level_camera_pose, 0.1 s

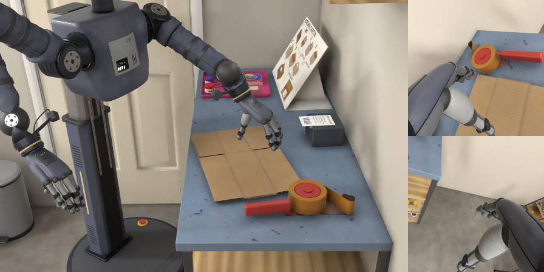R -382 719 1004, 0 100 0, 84 0 -54, 96, tips 15 -12 123, 21 106 124, 4 106 125, -13 107 122, -28 104 102. L 131 738 1285, 0 100 0, -84 0 54, 96, tips 15 12 123, 21 -106 124, 4 -106 125, -13 -107 122, -28 -104 102. Base. Camera 889, -2 49 87, 100 4 0
R405680501500600500584500446096t500500500i500500500m500500500r500500500l500500500 L533685571500600500416500554096t500500500i500500500m500500500r500500500l500500500 B500500500

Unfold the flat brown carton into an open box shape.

R404680501500600500584500446096 L533684571500600500416500554096 B500500572
